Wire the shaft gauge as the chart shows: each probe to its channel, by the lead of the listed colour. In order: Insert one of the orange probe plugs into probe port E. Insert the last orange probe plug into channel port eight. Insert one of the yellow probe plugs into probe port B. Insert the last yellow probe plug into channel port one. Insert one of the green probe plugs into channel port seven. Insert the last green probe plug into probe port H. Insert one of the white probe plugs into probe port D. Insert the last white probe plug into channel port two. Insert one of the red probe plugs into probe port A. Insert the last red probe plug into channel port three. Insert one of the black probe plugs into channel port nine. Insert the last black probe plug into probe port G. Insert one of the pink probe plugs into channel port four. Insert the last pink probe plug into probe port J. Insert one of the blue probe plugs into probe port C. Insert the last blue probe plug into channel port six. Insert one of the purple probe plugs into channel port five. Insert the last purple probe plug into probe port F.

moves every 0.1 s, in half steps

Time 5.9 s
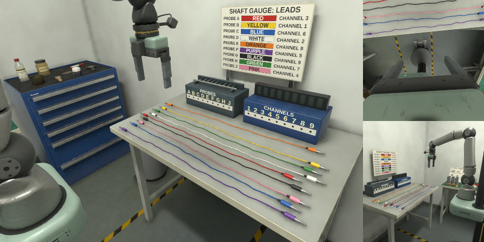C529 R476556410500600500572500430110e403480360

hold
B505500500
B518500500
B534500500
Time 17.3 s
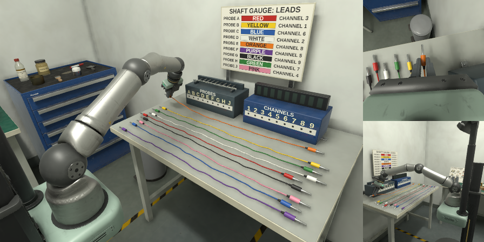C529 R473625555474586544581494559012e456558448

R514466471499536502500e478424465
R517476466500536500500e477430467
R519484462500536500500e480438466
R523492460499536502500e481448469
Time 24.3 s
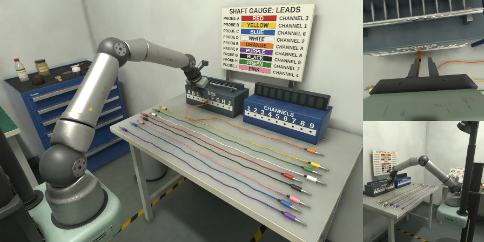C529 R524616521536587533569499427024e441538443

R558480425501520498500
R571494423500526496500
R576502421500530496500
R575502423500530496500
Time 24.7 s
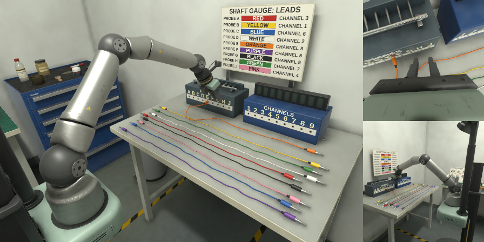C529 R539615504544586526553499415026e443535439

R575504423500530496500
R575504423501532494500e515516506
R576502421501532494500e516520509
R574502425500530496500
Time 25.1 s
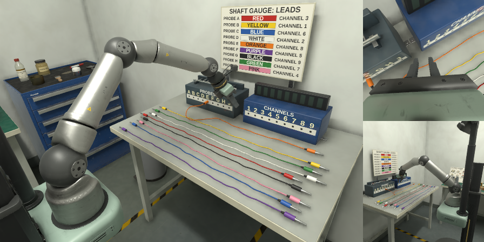C529 R556616487552584515531498405026e447538439

R575502423500530496500
R575502423501530494500
R575502423501530494500
R574502422500532496500
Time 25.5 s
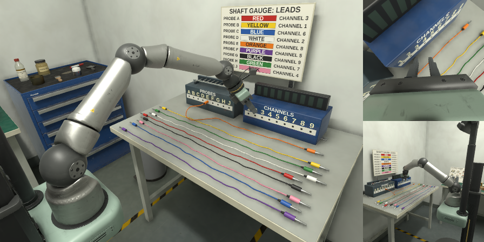C529 R571616472557582505512497401026e455544440

R574502422500530496500
R575502423499530493500
R575502423501530494500
R574502425500530496500
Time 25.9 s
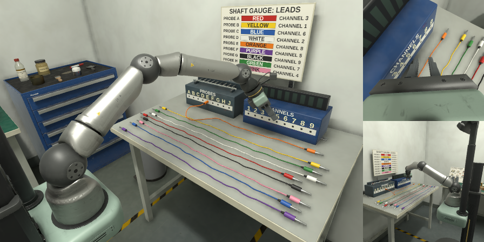C529 R589616453560580489485498401026e466552438

R575502423500530496500
R574504425501530494500
R573502424501528494500
R572504426500524496500
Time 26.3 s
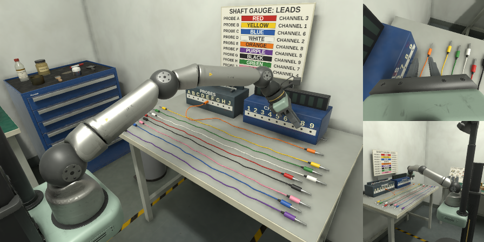C529 R604617438559578478466499406026e481565431

R564518435500518496500
R552532449500512496500
R531542469
R516544484500502500500
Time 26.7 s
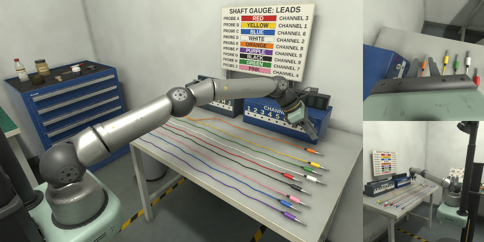C529 R615624427558577472456500410026e493577421

R505534496
R503522499
R499508502
hold
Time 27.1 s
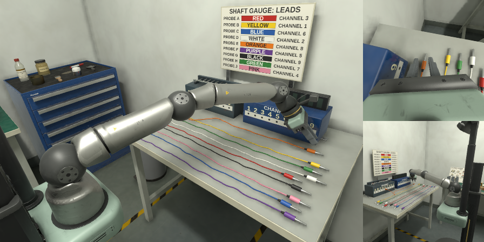C529 R615628426558577472456500410026e494580420

hold
hold
hold
R499508502
R498516503503500499500
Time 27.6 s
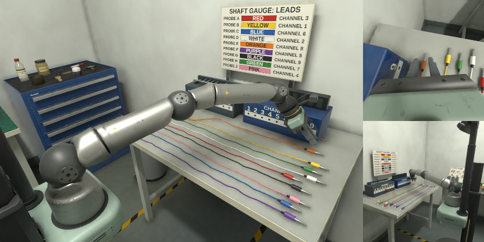C529 R615629426558577472456500410026e494580420

R496526507504502497500
R496534507504504497500
R499538506503504499500
R500534500503502499500
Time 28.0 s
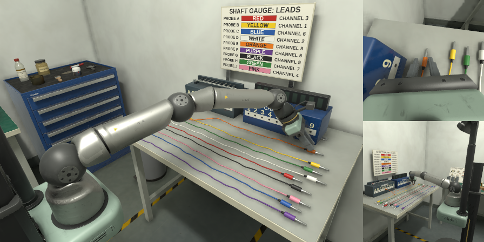C529 R615637428558577472454503411026e493583422

R500524500
R499516502
R500508500
R500502500
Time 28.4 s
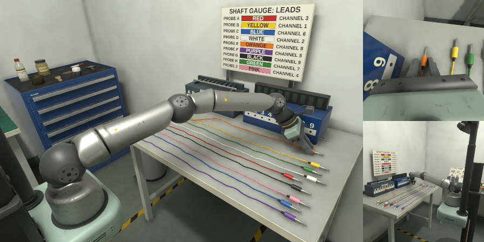C529 R615640428558577473454503411026e493584423

hold
R500500500500500500474
hold
hold
hold
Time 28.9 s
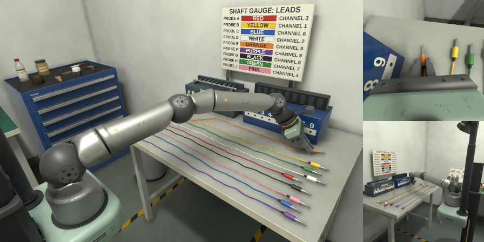C529 R615640428558577473454503411012e493584423

hold
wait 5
R500490500
R500480500
R498468499499492502500
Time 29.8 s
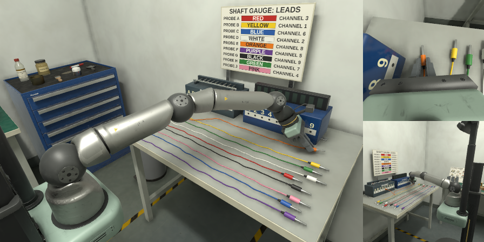C529 R615638428558577473454504411012e493583423

R498460499499484502500e488462509
R498460499500476504500
R497466498498470503500
R494470494498468503500
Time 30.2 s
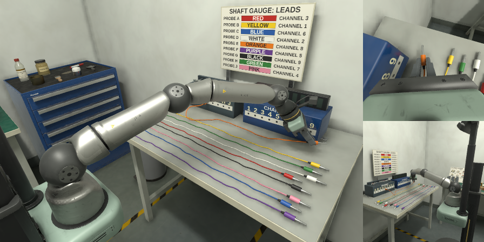C529 R614630427560578481467502406012e490573423

R489470499499466506500
R489472496499466506500
R484474496500466504500
R479478497499466506500
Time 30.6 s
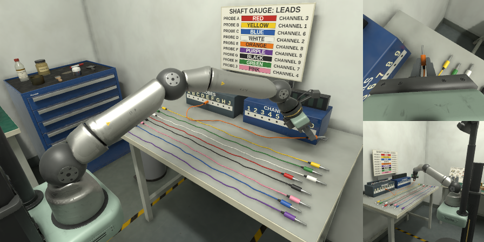C529 R611623427560580498496500400012e488559418

R476482493497466505500
R473486494497464505500
R472492493499466506500
R472496493499466506500
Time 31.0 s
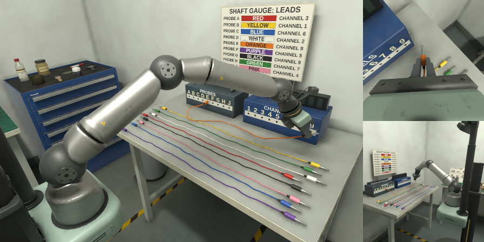C529 R606620425556582511522499402012e486548409

R471500495499466506500
R469500494500466504500
R469502494498464503500
R471502495497464505500
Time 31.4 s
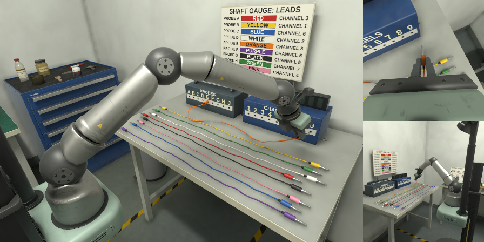C529 R600620424550584523544499410012e486541399

R471504495499466506500
R472504493500470504500
R473504494500474504500
R472504496498478503500
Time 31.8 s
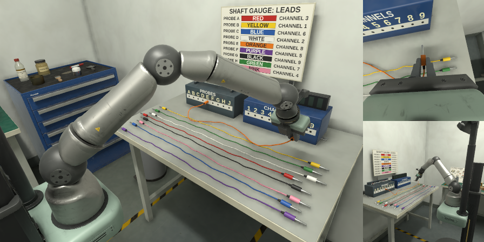C529 R593621423539586534566500425012e486539392

R470504497498484503500
R479504500499492502500
R493506505
R499504506
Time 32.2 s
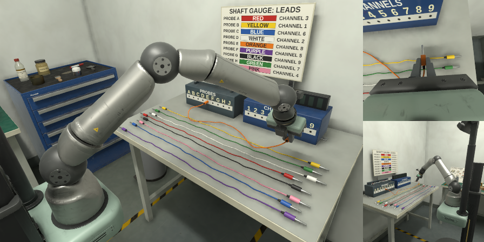C529 R589622423535587536572500430012e485537390

hold
hold
hold
hold
R508500507
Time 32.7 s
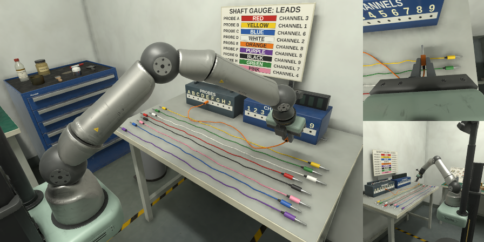C529 R589622424535587536571500430012e485537390

R516502516501500498500
R527504529505500496500
R539502540508500493500
R544504543509500492500
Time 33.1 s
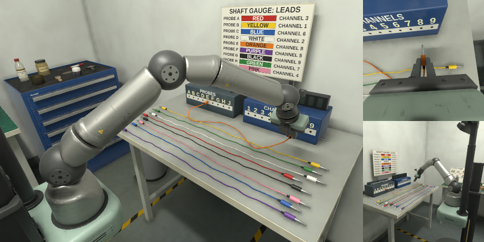C529 R596623431538584539572500430012e489542392

R543508545509500492500
R533514535507500492500
R523522524506500494500
R516520516
